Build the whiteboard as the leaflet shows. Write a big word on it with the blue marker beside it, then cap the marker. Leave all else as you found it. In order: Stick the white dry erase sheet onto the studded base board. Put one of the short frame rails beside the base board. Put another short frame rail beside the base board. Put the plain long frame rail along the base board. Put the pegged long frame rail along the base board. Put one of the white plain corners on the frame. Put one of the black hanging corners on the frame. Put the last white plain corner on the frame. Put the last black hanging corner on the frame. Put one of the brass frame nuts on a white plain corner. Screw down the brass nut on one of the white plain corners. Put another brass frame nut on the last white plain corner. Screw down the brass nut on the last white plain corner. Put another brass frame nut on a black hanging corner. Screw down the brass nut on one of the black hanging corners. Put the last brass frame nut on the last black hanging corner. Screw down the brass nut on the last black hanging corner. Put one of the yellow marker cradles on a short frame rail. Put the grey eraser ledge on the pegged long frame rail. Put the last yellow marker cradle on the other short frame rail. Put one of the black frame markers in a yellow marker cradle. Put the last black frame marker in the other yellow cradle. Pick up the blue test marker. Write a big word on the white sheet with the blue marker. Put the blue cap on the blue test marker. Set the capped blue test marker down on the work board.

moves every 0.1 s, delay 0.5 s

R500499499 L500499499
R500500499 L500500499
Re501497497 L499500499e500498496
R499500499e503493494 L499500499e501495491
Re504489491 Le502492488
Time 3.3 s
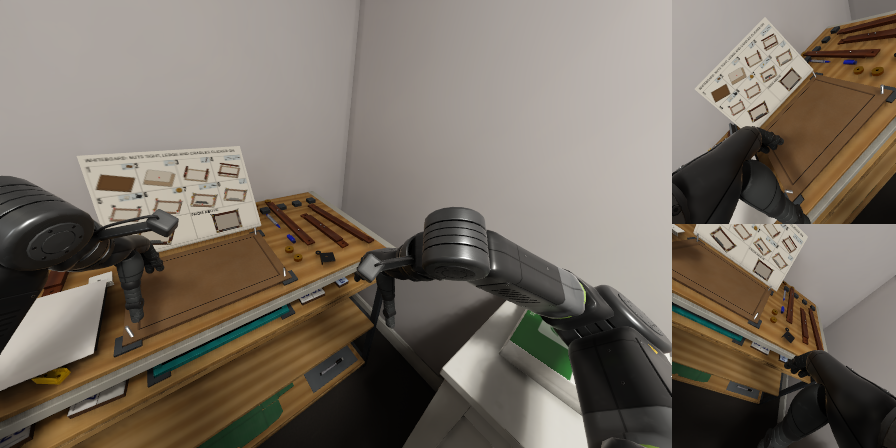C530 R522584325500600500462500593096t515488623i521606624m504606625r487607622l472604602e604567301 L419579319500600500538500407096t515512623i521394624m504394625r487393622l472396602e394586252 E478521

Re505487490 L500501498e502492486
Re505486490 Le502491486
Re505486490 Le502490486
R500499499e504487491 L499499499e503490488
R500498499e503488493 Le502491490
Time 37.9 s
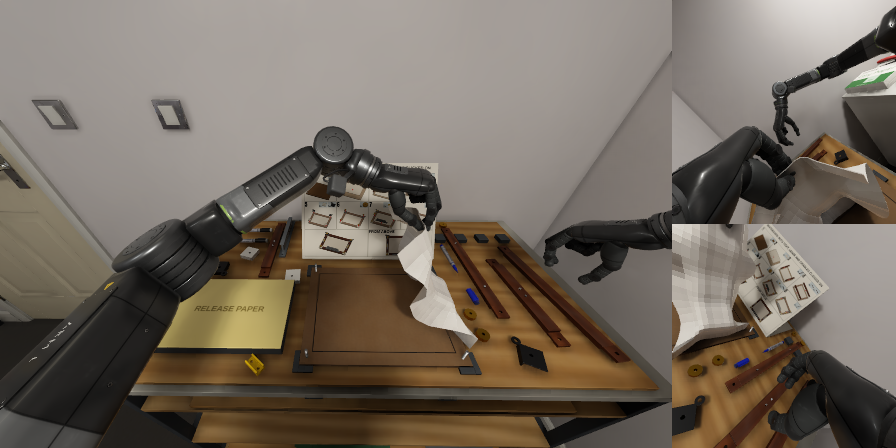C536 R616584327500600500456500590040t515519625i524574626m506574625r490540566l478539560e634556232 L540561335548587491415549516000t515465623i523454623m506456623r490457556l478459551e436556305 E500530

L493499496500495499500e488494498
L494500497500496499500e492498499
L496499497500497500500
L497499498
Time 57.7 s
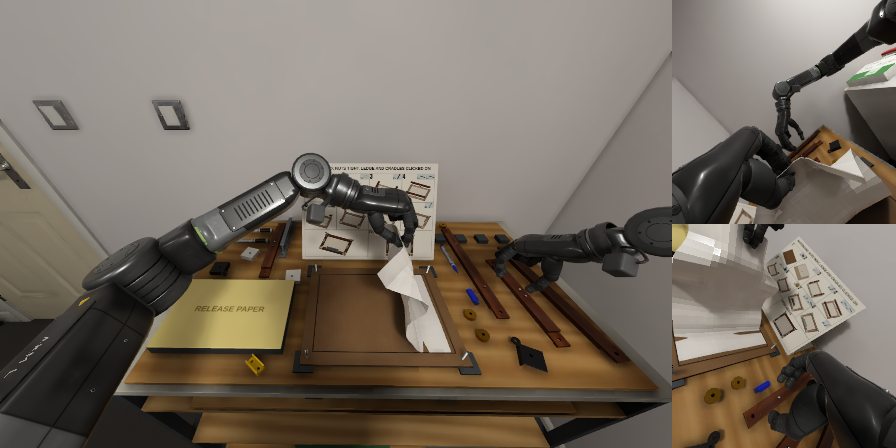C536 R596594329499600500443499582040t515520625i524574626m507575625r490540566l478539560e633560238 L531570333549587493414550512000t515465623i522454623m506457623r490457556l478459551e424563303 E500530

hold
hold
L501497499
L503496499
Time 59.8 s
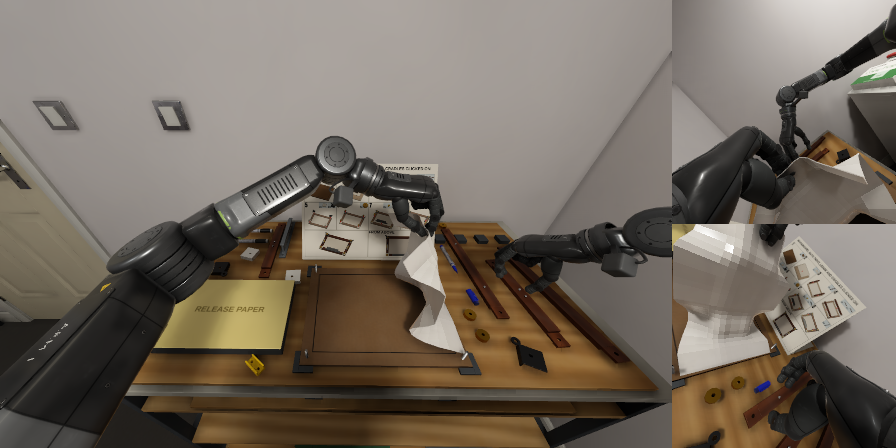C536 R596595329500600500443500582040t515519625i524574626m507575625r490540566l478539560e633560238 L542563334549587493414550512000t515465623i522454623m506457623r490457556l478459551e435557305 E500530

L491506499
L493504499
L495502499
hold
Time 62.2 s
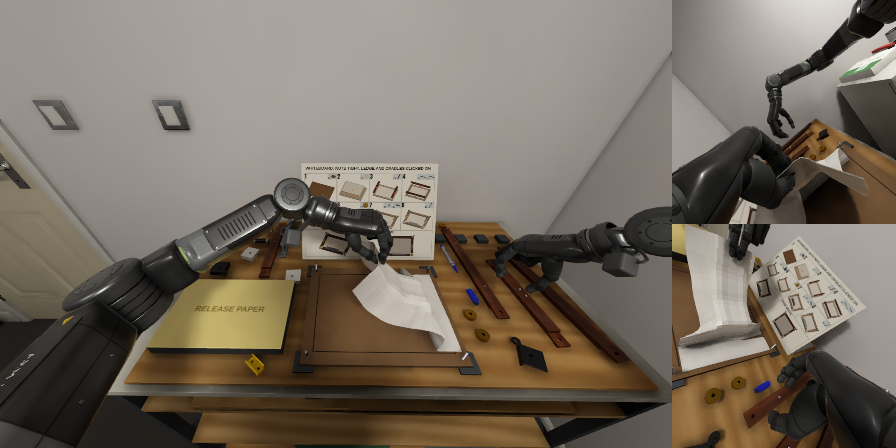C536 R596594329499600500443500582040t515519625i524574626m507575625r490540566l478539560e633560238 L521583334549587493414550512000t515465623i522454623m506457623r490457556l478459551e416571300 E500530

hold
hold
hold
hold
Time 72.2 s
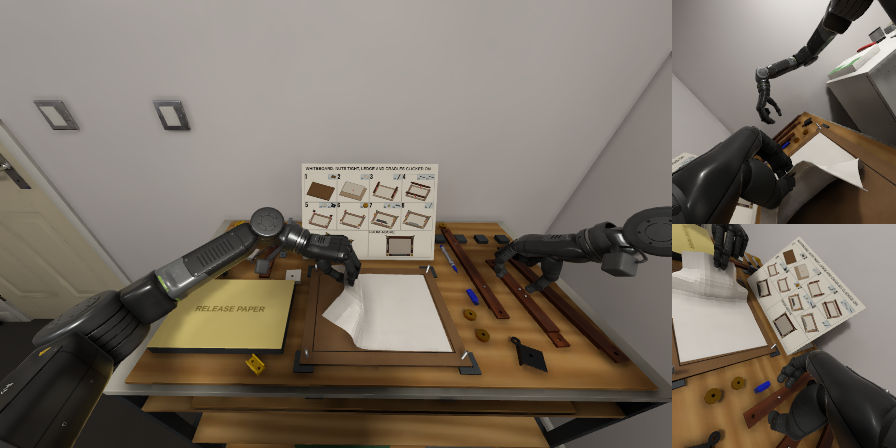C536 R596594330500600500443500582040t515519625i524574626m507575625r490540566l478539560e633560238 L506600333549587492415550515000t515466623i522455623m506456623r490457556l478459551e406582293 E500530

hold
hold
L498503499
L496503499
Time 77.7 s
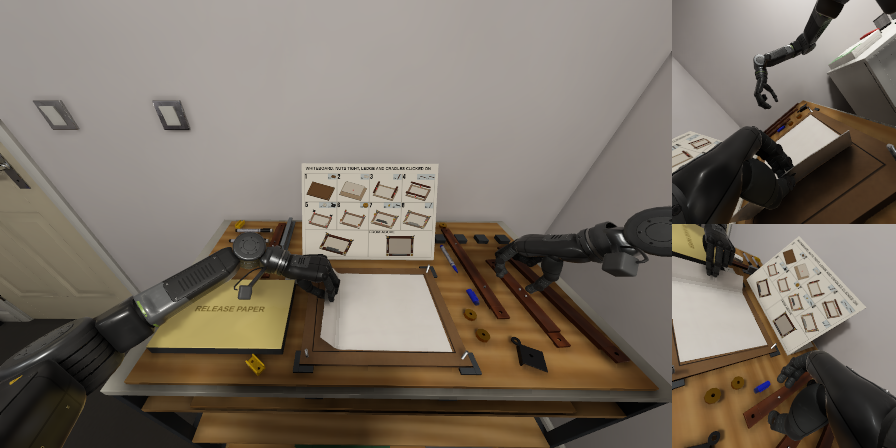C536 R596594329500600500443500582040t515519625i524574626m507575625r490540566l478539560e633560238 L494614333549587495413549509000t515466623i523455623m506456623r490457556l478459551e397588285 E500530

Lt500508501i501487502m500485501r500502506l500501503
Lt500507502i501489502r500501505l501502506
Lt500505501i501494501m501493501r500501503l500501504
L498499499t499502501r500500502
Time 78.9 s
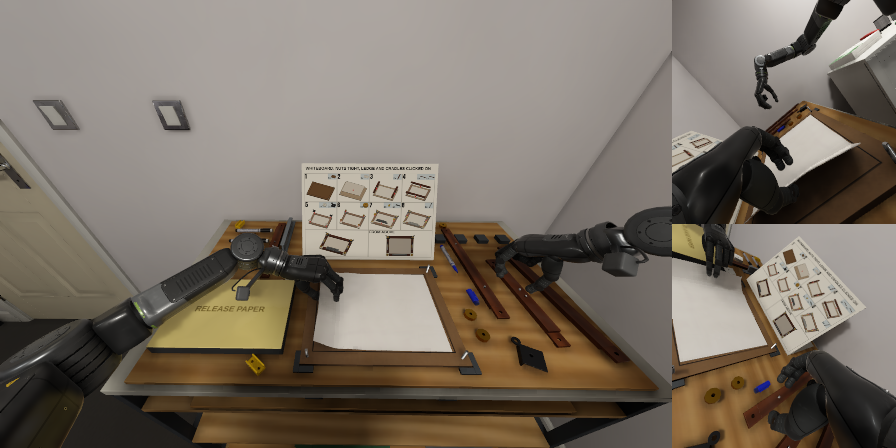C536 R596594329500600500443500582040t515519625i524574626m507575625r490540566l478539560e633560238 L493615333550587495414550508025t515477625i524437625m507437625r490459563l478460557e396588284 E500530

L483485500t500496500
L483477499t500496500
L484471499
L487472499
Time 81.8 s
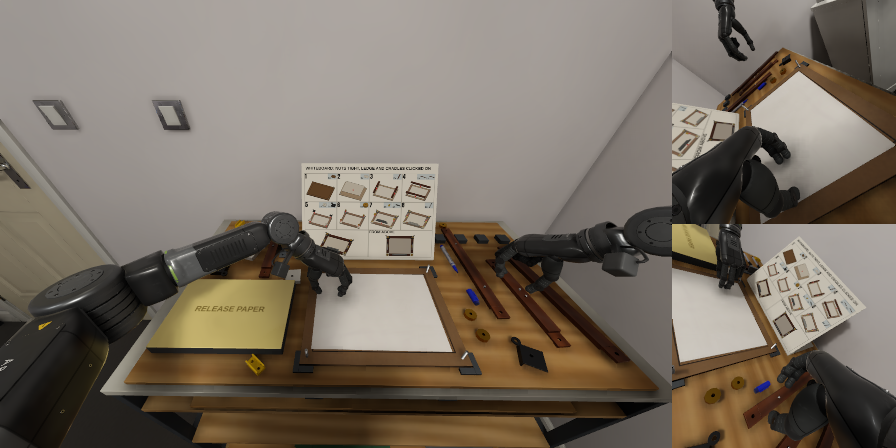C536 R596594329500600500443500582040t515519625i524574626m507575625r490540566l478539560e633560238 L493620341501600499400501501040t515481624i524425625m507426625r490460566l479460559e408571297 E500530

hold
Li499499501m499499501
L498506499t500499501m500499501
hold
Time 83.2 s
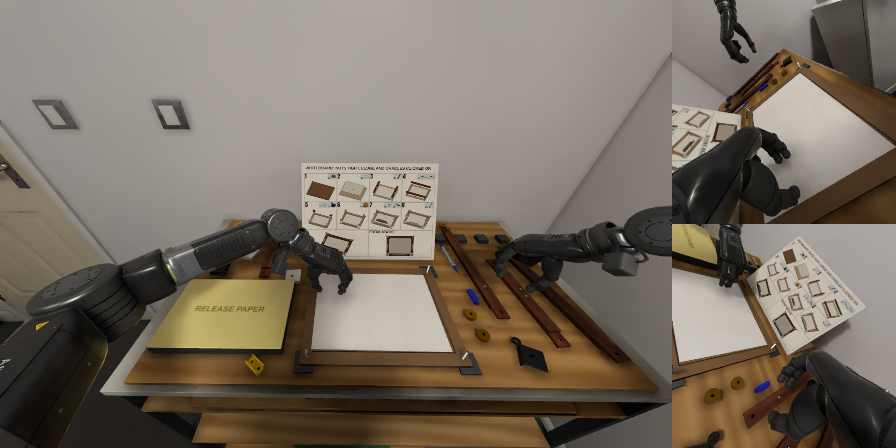C536 R596594329500600500443500582040t515519625i524574626m507575625r490540566l478539560e633560238 L493616341501600500400501501040t516480624i523425626m506424626r490460566l479460559e408571297 E500530

L454498528505500501500
L453499528505500501500
L454500527505500501500
L453501528505500500500
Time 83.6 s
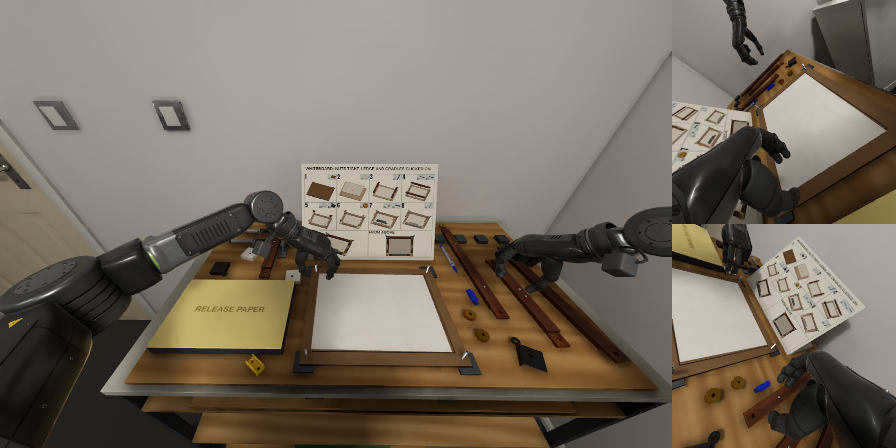C536 R596594329500600500443500582040t515519625i524574626m507575625r490540566l478539560e633560238 L481608349501600504400501501043t515482624i523424626m506423626r490460566l479460559e403565295 E500530

L457504526505500500500
L462509523504500501500
L471513517503500501500
L482514510502500501500
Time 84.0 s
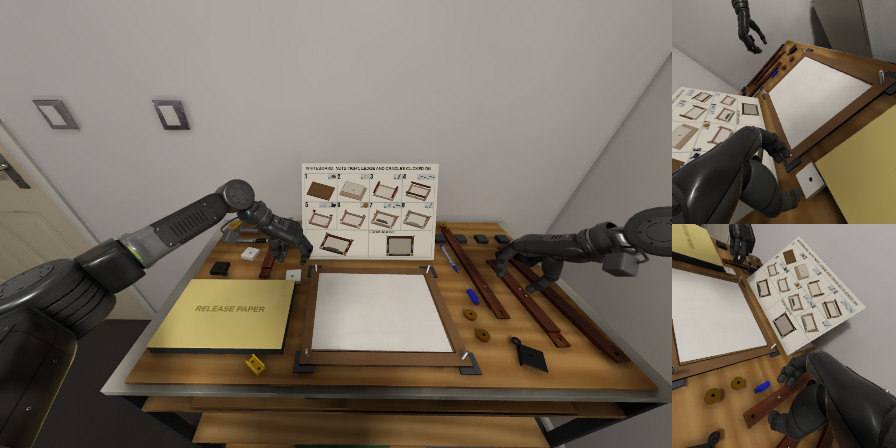C536 R596594329500600500443500582040t515519625i524574626m507575625r490540566l478539560e633560238 L464608360501599510400501501044t515483624i523424626m506423626r490460566l479460559e400565294 E500530

L491511504
L496506501
L498502500
hold
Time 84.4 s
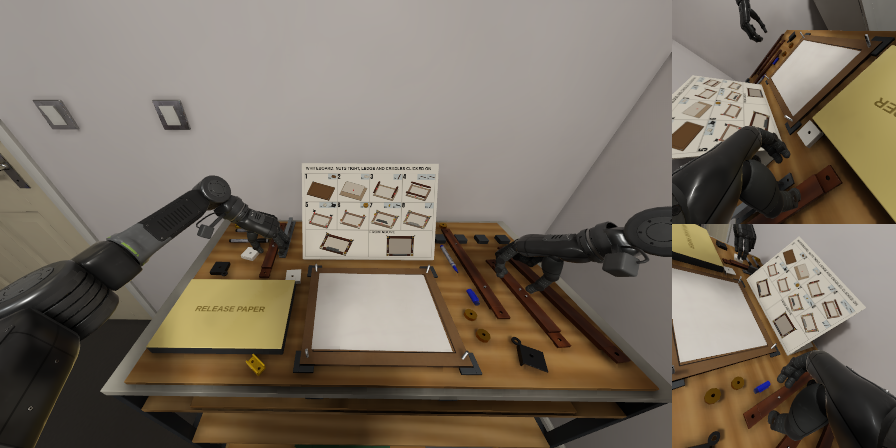C536 R596594329500600500443500582040t515519625i524574626m507575625r490540566l478539560e633560238 L447611371500599516400500501044t515483624i523424626m506423626r490460566l479460559e400566294 E500530

hold
L500499499
hold
hold
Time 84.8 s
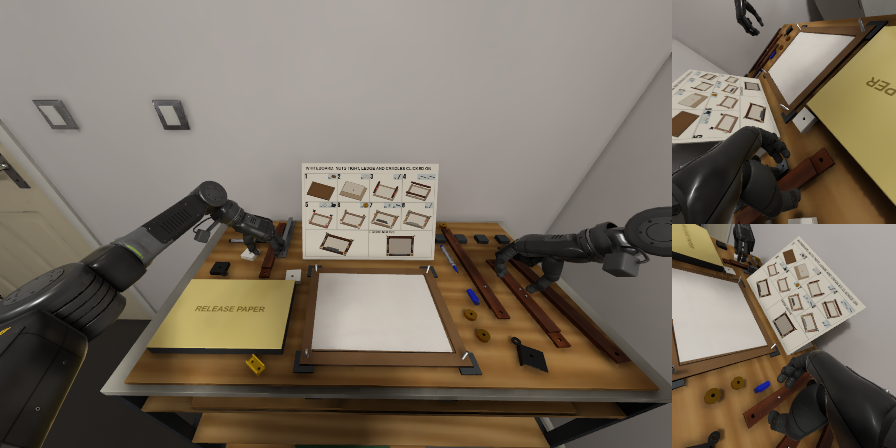C536 R596594329500600500443500582040t515519625i524574626m507575625r490540566l478539560e633560238 L444615373500599517400500501044t515483624i523424626m506423626r490460566l479460559e402568294 E500530

hold
L499502499
L499506499e500500499
L499511499501500499500
L499513499
L499513499
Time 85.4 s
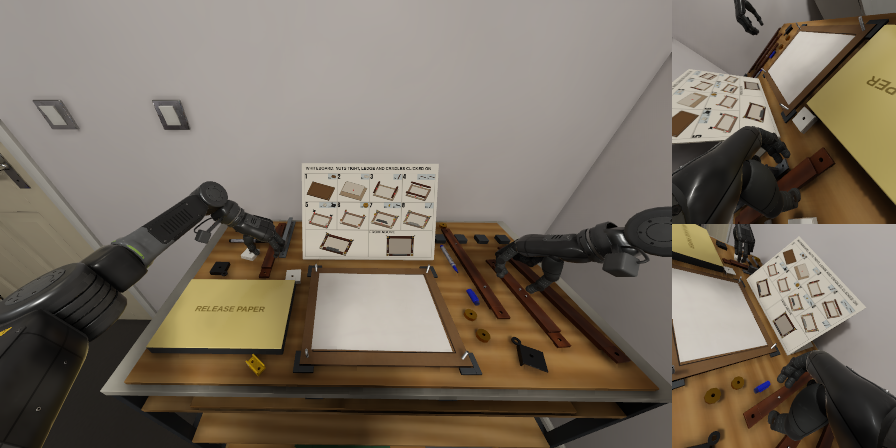C536 R596594329500600500443500582040t515519625i524574626m507575625r490540566l478539560e633560238 L444615373500599517400499501044t515483624i523424626m506423626r490460566l479460559e402568294 E500530

L499511499
L499507499
L500504499
hold
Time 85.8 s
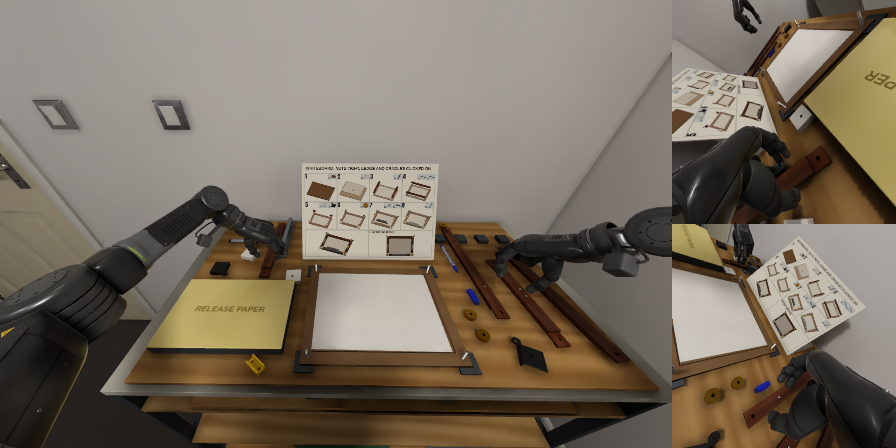C536 R596594329500600500443500582040t515519625i524574626m507575625r490540566l478539560e633560238 L444619373500598518400500501044t515483624i523424626m506423626r490460566l479460559e402569294 E500530

L499500499
Lt500497500i500503500m500504500
Lt500495500i500506500m500506500
Lt500495500
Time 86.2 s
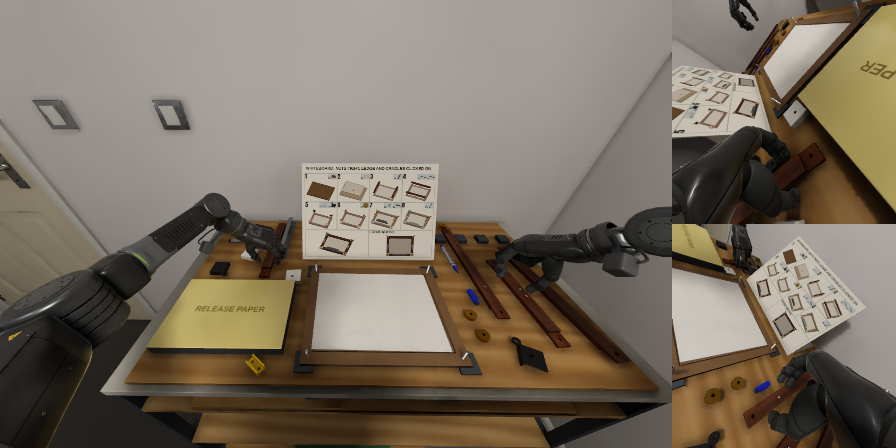C536 R596594329500600500443500582040t515519625i524574626m507575625r490540566l478539560e633560238 L444623373500598518400500501044t515483624i523424626m506423626r490460566l479460559e402571294 E500530

Lt500496500i500506500m500506500
Lt500496500i500505500m500505500
Lt500496500
Lt500500499
Lt501493498i500505498m500505498r500500499l500500499
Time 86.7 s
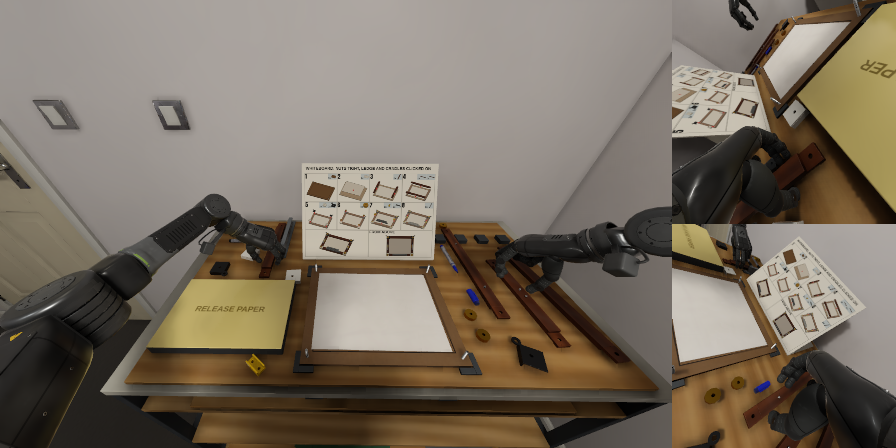C536 R596594329500600500443500582040t515519625i524574626m507575625r490540566l478539560e633560238 L444623373500598518400500501039t515480624i523426626m506427626r490460566l479460559e402571294 E500530

Lt501484496i499509497m500509496r500500497l500500497
Lt502476493i499512496m500512495
Lt502474492i498512497m500513495r500500497
Lt502482495i499508498m500509497r500500497l501499498
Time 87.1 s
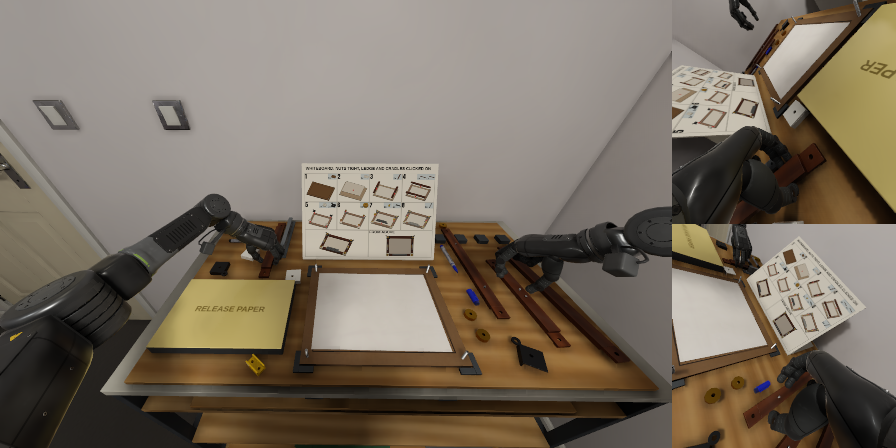C536 R596594329500600500443500582040t515519625i524574626m507575625r490540566l478539560e633560238 L444623373501598518400500501029t515476624i523432626m506432626r490460566l479460559e402571294 E500530

Lt501484496i499507498m499508497l501499498
Lt501486497i499506499m499507498r500500497l501499498
Lt501488497i500505499m500506498r500499497l500500498
Lt501490498l500500498
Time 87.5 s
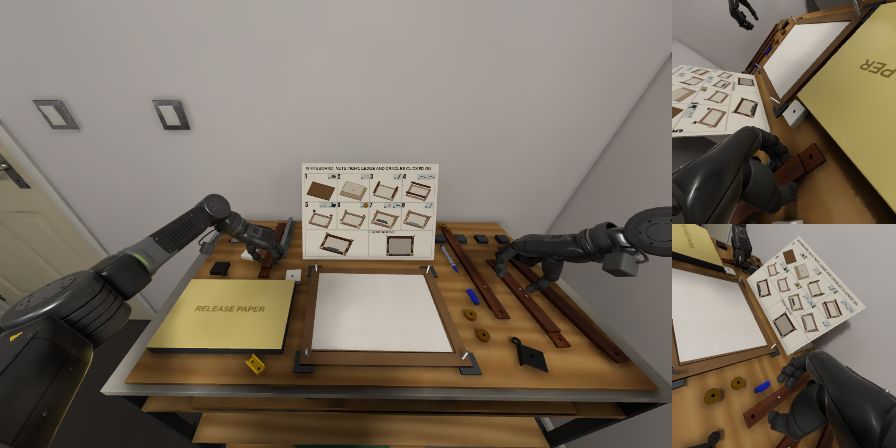C536 R596594329500600500443500582040t515519625i524574626m507575625r490540566l478539560e633560238 L444624373500598518400500501024t515474624i524434625m506434625r490460563l478460557e402571294 E500530

Lt501491498i500504499m500505498r500499497l500500498
Lt500492498i499503499l500499498
L500500499t500493498m499504498r500499498
Lt500493499m500503499l500499499
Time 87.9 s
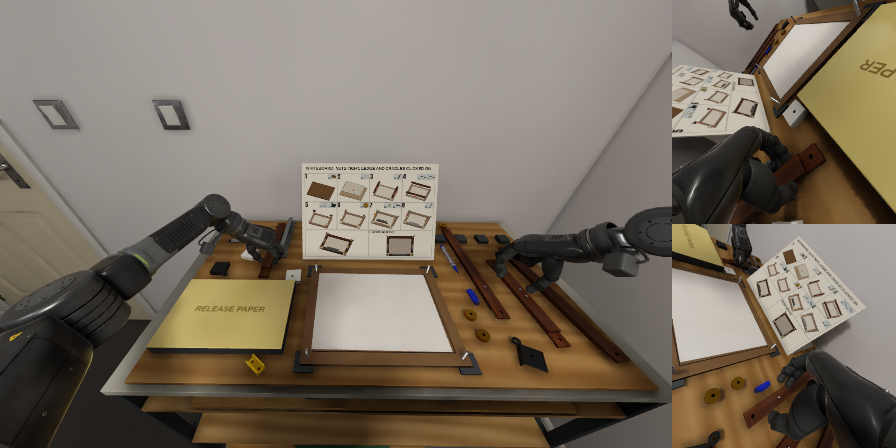C536 R596594329500600500443500582040t515519625i524574626m507575625r490540566l478539560e633560238 L444624373500598518400500501025t515474624i523434625m506434625r490460560l479459554e402571294 E500530

Lt501491498m500504498r500498499
Lt501487497i500505499m500506498
Lt501486497
Li500506499m500507498
L500497499t501483496i499507499m500508498
L500494499t501482495i499508498m499509497
L500487497t501486496i499507498m499508497
L500478494t500492498i500504499m500505498
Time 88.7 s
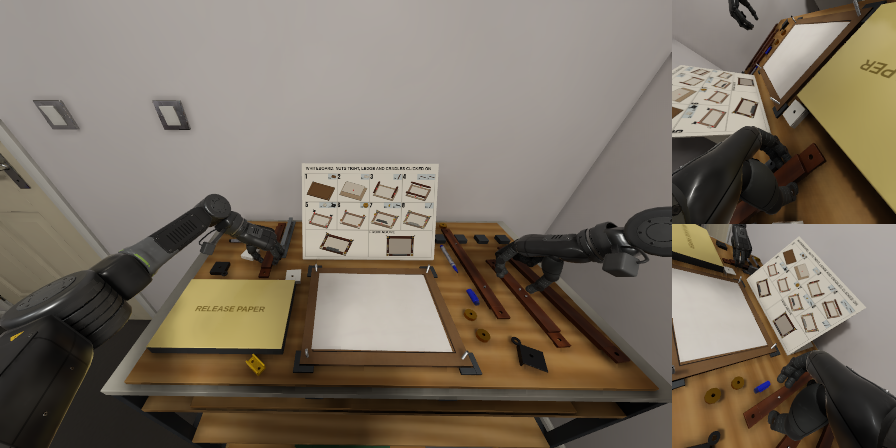C536 R596594329500600500443500582040t515519625i524574626m507575625r490540566l478539560e633560238 L444624373500598518400500501026t515475624i523434625m506434625r490457556l478458551e403571294 E500530

L503472487t500494499m500504499
L508470477i500503500e478488489
L511475467t501494499i499502500r499500501e473490483
L514482458e471494479
L516490453t501495499m500503499l501501501e472498477
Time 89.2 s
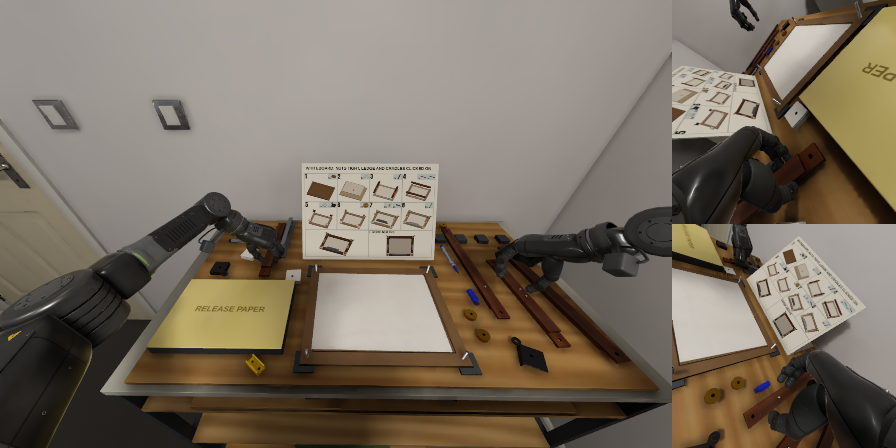C536 R596594329500600500443500582040t515519625i524574626m507575625r490540566l478539560e633560237 L444621373500598518400500501025t515474624i524434625m506434625r490457556l478458551e402571294 E500530

L517496450499500499500t500496499i500502499m500502499r500501502l501501502e475500478
L519498450m500501499e479499480
L521499450t499497499r500501502l500501502
L524500452t499494499i500504499
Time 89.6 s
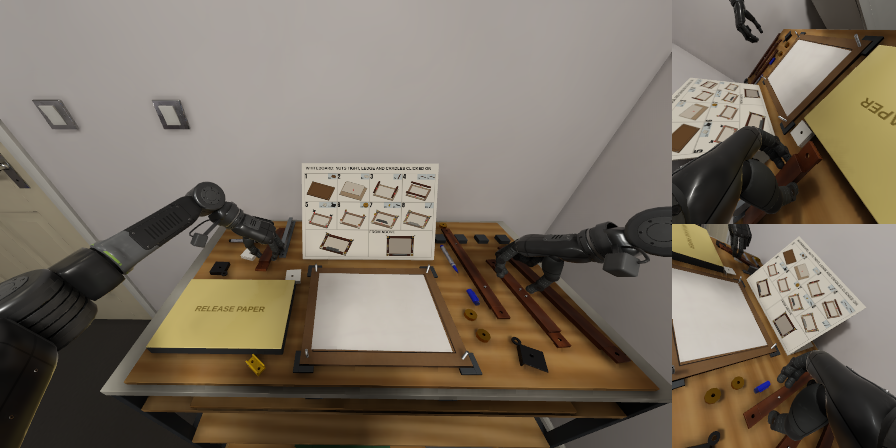C536 R596594329499600500443500582040t515519625i524574626m507575625r490540566l478539560e633560237 L448610364500598518400500501026t515475624i524434626m506434626r490457556l478458551e393566289 E500530

L528500454t500489498i499506499m500503499l501500500
L532499458t500484496i499509498m500506498r500499498l500499499
L536499462l500499498
L537501468t500487497i499510497m500505499r500499498
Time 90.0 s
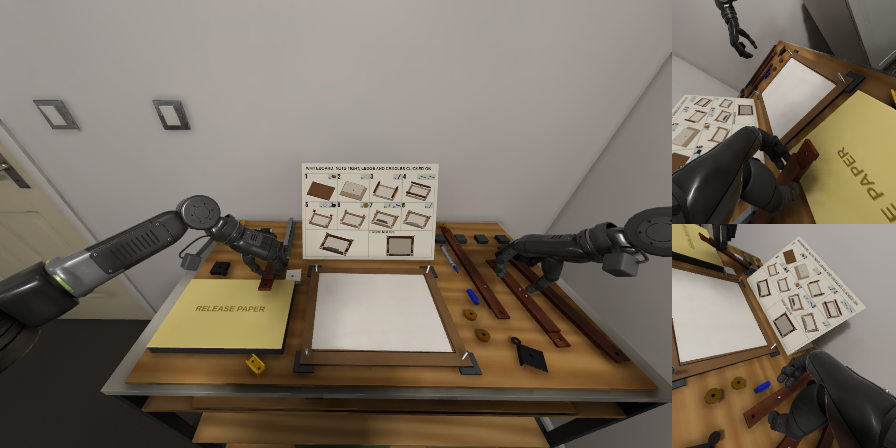C536 R596594329500600500443500582040t515519625i524574626m507575625r490540566l478539560e634560238 L455608345500598518400500501026t516475624i524433626m506435625r490458558l479459553e382565280 E500530

L534504475500500499500t501490498i499508498m500504499r500499498l500499498e513501514
L526506483t502492498i499507498m500503499
L516508490t499494499i499506499m500501500
L507506496t497495499i499505499m500499501r500500501l501500501
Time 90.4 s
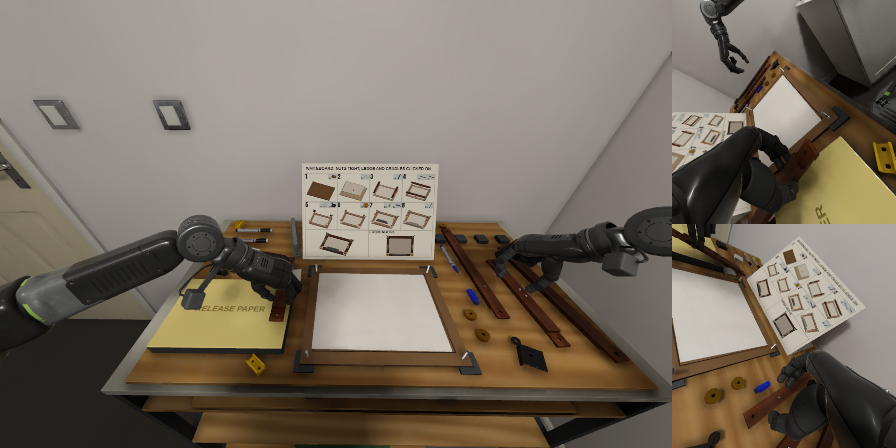C536 R596594330500600500443500582040t515519625i524574626m507575625r490540566l478539560e633560238 L469608324500598518400500501024t515473624i524433626m506436624r490458558l478459553e380566277 E500530

L502505498t498496499m500498501r500501502l501501502
Lt498497499i499504499r500501503l501501503
Lt498498500r500501503l501501503
Li500504499r500501503l501501503
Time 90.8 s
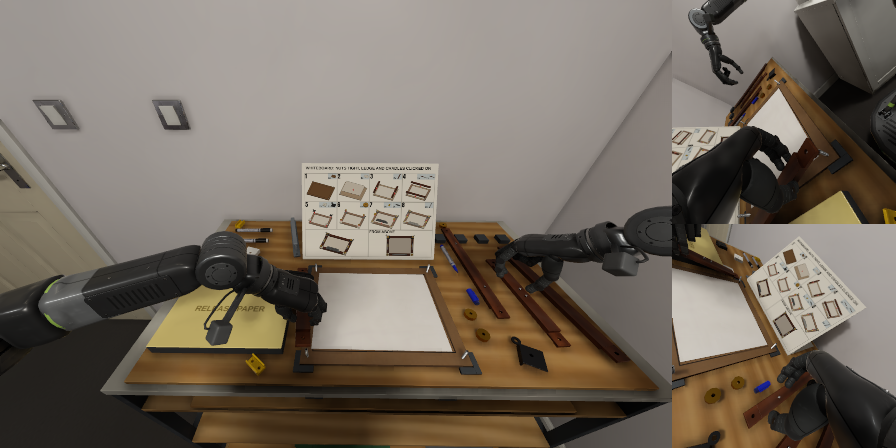C536 R596594329500600500443500582040t515519625i524574626m507575625r490540566l478539560e633560238 L481610315501598518400501500024t517474624i524432626m506437624r490457556l478458551e385567282 E500530

Lt499496499m500502499
hold
Lt499496499m500501500
L501500499500499500500t499495499m500501500
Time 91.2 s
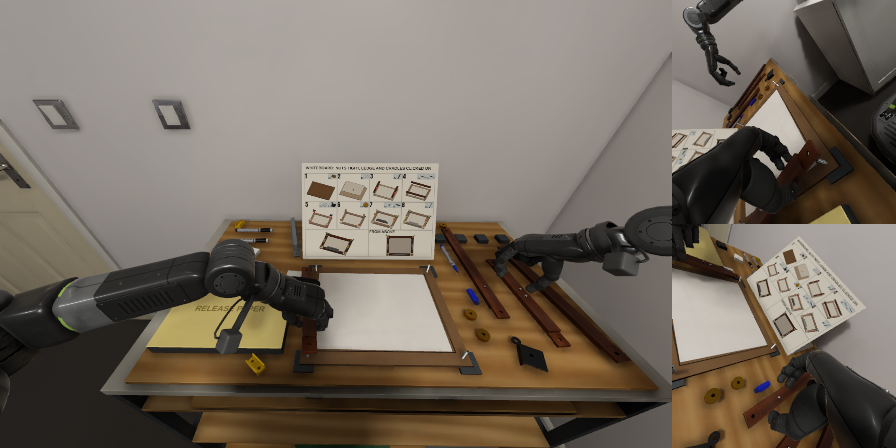C536 R596594329500600500443500582040t515519625i524574626m507575625r490540566l478539560e633560238 L483612314501598518400501500026t516475624i524432626m506436625r490458558l478459553e385568282 E500530

L503500499500497500500t499491499i499506499m500502500r500500499l500500499
L507501499500494500500r500500498l500499498
L510502500500491500500t500492498r500500497
L511503499500491500500t500495499i500505499r500499498
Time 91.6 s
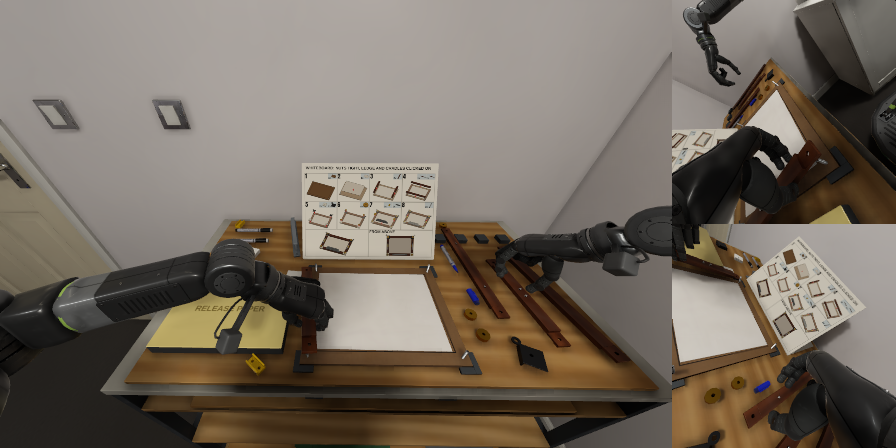C536 R596594329500600500443500582040t515519625i524574626m507575625r490540566l478539560e633560238 L483612314501598518400501501026t515475624i524433626m506436625r490459561l479460556e385568282 E500530

L510504499500491500500t500496499i500504499m500501500
L507506499500493499500t500497500m501500500r500500501l500501501
L504507499500496499500i499503499r500501502l500501502
L501508499t500498500m500499500r500501503
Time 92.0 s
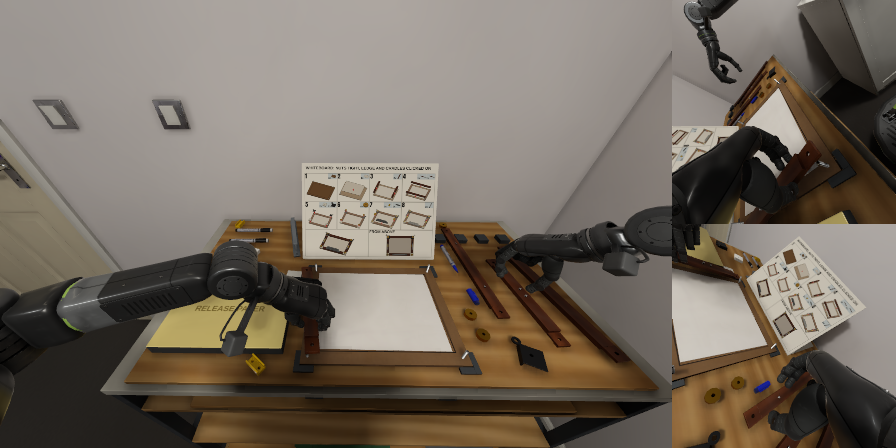C536 R596594329500600500443500582040t515519625i524574626m507575625r490540566l478539560e633560238 L484613314500598518400501496025t515475625i524433626m506436625r490459560l479460555e386568283 E500530

L500509499r500501503l501500502
L499509500501500500500t501498499l501500502
L499508500t501497499i500500499m500498500r500500502
L499506499i500498500m500498500r500501503l500501503
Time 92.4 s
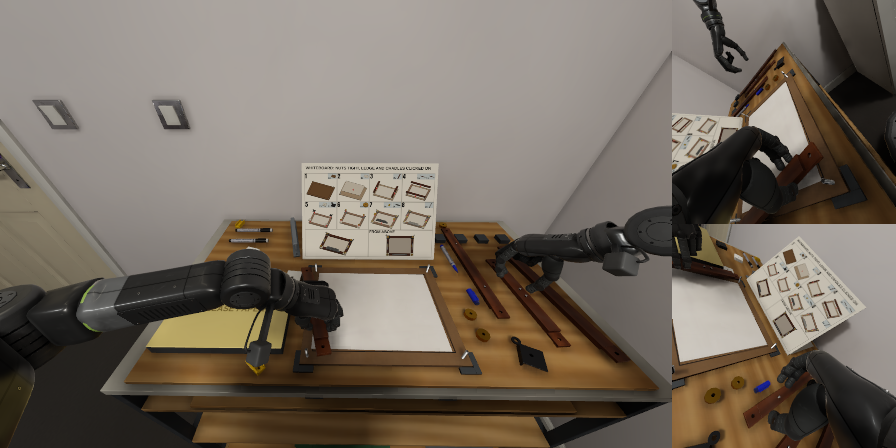C536 R596594329500600500443500582040t515519625i524574626m507575625r490540566l478539560e633560238 L489615315498598518402501483026t515476625i524433626m506437625r490458559l478460554e390570286 E500530

L499505499t500501500i500495500m500495500r500500502
Lt501508500i500491500m500491500r500500502
Lt501511500i500491500m500490500l500500501
Lt502510500r500500501
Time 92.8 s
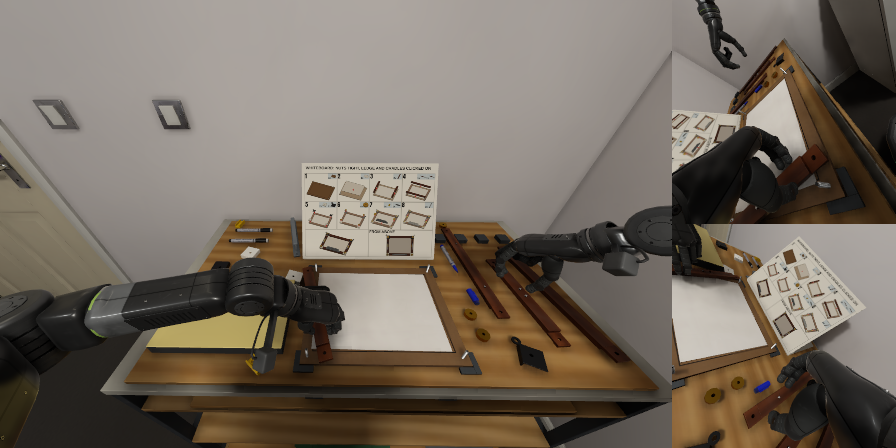C536 R596594329500600500443500582040t515519625i524574626m507575625r490540566l478539560e633560238 L489619315498598518402501482024t515474625i523435625m506436625r490459562l479460556e390572285 E500530

Lt500503500
Li500498500
Lt500498500i501498500
L499494499
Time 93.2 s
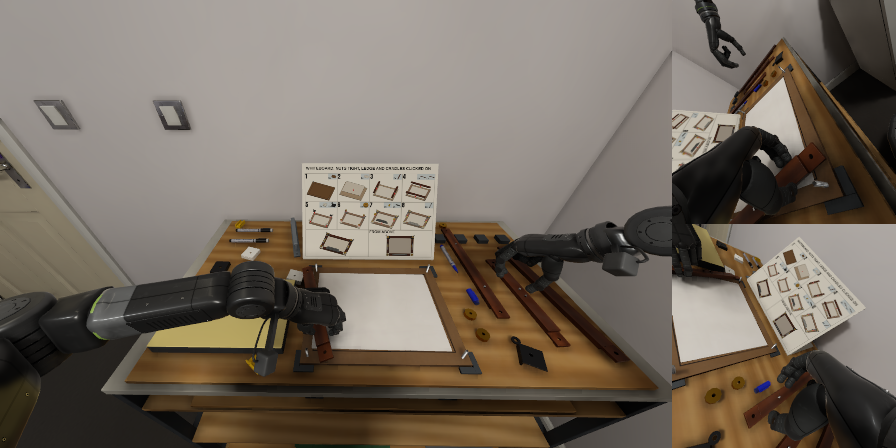C536 R596594330500600500443499582040t515519625i524574626m507575625r490540566l478539560e633560238 L489620315498598518402501482031t514477624i523430625m506430625r490460565l479461559e390573286 E500530

L499489499
L500485499
L500487499
L499491499i499500500
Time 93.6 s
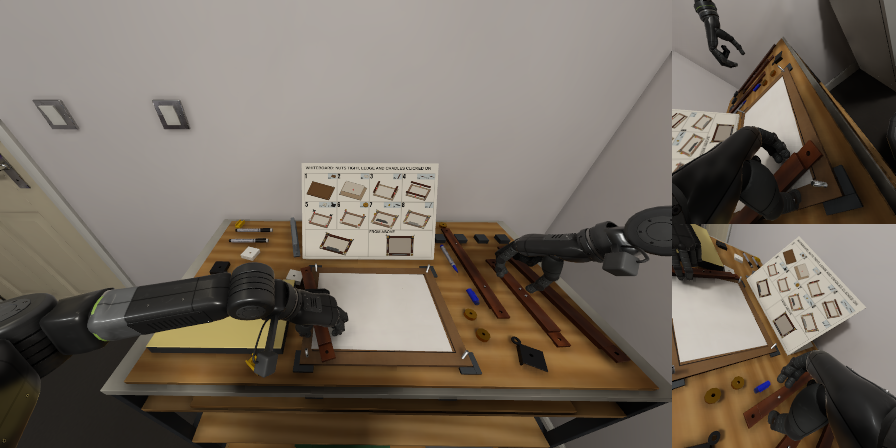C536 R596594329500600500443500582040t515519625i524574626m507575625r490540566l478539560e633560238 L489621315498598518402501482045t515484624i523424625m506423625r490460566l479461560e390573285 E500530

hold
hold
hold
L498498503499499500500
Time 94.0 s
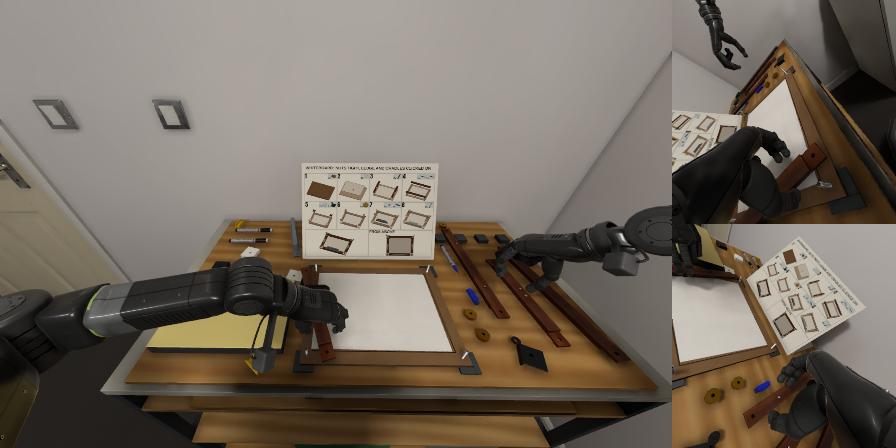C536 R596594329500600500443500582040t515519625i524574626m507575625r490540566l478539560e633560238 L489617314498598518402501482045t515483624i524423625m506423625r490460566l479461560e390572286 E500530

L497498508497498500500
L496496515496498499500e501494502
L494495521494497499500
L492495526493496498500
L491495528493496498500
